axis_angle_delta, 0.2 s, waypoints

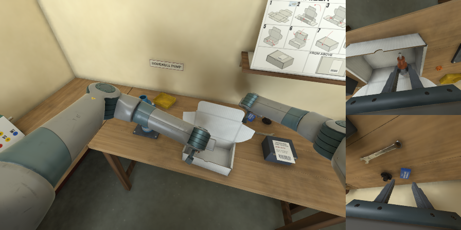R 874 -372 72, 55 -40 -73, 60 80 0, 60. L 604 -61 78, 54 -12 -83, 23 97 1, 32. Base. Camera 138 9 728, 70 10 -71, 15 -99 0

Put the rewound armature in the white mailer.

right position: 0.0 0.0 0.1; rotation: -0.99 -0.15 -0.07 0.1
left position: -0.1 0.1 -3.8; rotation: -0.76 -0.23 -0.60 0.2; gripper: 2.2
base: 0.0 0.0 0.0
